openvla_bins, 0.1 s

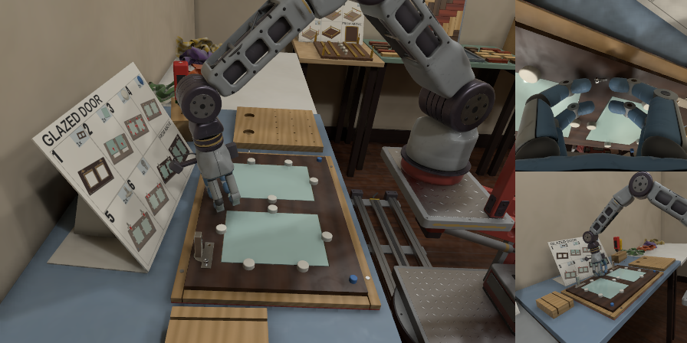R -77 64 851, 14 80 58, -36 -51 78, 22, tips 18 -20 131, 18 18 131, -18 18 131, -18 -18 131. Base. Camera 1356, 5 -85 -53

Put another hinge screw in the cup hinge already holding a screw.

128 127 127 128 116 122 27 128 129 128 128 127 128 128 127 128 128 129 128 128 128 128
